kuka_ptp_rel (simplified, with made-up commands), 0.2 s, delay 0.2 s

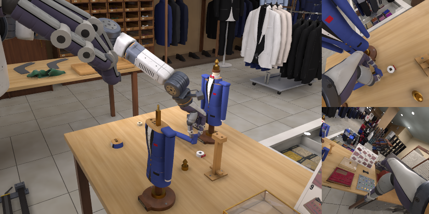R joints 112 99 -79 114 103 -65 -2, 448 -431 1367, 32 11 -94, 89 32 34, 96, tips 15 -12 123, 21 106 124, 4 106 125, -13 107 122, -28 104 102. L joints 77 32 -111 58 69 -45 82, 694 288 919, -8 -24 -97, -79 -57 21, 10, tips 15 -29 124, 15 -65 125, 7 -44 64, -10 -41 57, -22 -42 52. Torso joints 856. Camera 551 -670 1458, 1 92 -40, 100 -1 0

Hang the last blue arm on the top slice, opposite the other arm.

R: PTP_REL {A1 0.01, A2 -0.02, A3 0.02, A4 0.04, A5 -0.03, A6 -0.01, A7 0.05}
L: PTP_REL {A1 -1.42, A2 3.65, A3 2.68, A4 1.86, A5 7.95, A6 -4.87, A7 -9.57}
L: GRIP(0.0)
L: SET_ring({ring_x -0.9, ring_y -1.1, ring_z -0.9})
